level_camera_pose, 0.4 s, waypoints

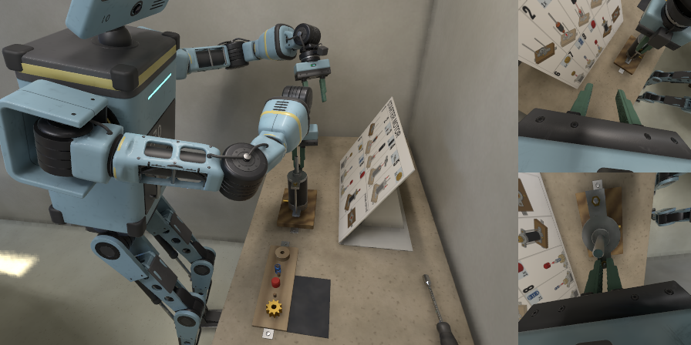R 73 547 823, 0 100 0, -100 0 9, 9. L 152 425 1014, 8 86 -50, -99 0 -15, 43. Base. Camera 695, -5 57 82, 100 9 0
R518637456500600500400500509009 L538606504508586450401500485043 B500500500

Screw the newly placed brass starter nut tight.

R518636456500600500400500509022
